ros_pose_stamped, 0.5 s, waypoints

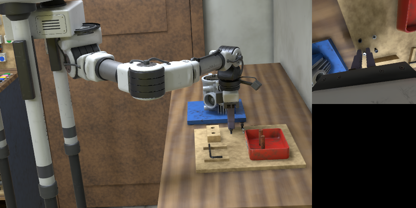R 696 5 33, 0 0 -100, 1 -100 0, 13. Base. Camera 628 -1573 657, -10 94 -32, 99 8 -8
pose: {position: {x: 0.6958, y: 0.0051, z: 0.0327}, orientation: {x: -1.000, y: -0.004, z: 0.000, w: 0.002}}
gripper: {position: 0.0134}
base: {forward: 0.0000, left: 0.0000, turn_left: 0.000}

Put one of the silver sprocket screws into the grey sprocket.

pose: {position: {x: 0.6958, y: 0.0051, z: 0.0332}, orientation: {x: -1.000, y: -0.004, z: 0.000, w: 0.002}}
gripper: {position: 0.0074}
